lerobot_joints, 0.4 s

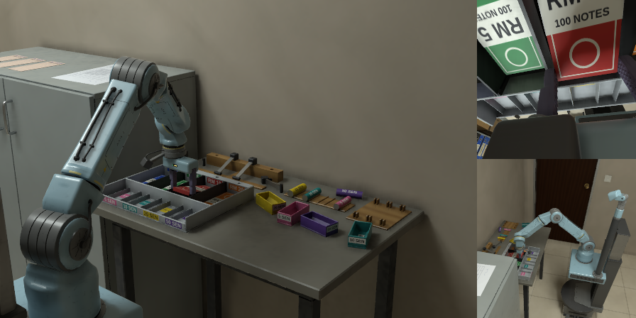R joints -13 44 13 85 -28 61 14, 606 209 58, 0 0 -100, -1 -100 0, 64. Torso joints 444. Base. Camera -616 -1030 724, 73 60 -32, 63 -78 -1
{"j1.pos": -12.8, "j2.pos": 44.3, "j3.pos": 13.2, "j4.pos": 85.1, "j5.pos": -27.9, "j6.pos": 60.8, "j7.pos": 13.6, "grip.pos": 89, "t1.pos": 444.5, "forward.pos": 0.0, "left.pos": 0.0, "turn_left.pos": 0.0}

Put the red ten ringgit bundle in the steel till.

{"j1.pos": -12.8, "j2.pos": 44.3, "j3.pos": 13.2, "j4.pos": 85.1, "j5.pos": -27.9, "j6.pos": 60.8, "j7.pos": 13.6, "grip.pos": 100, "t1.pos": 444.5, "forward.pos": 0.0, "left.pos": 0.0, "turn_left.pos": 0.0}
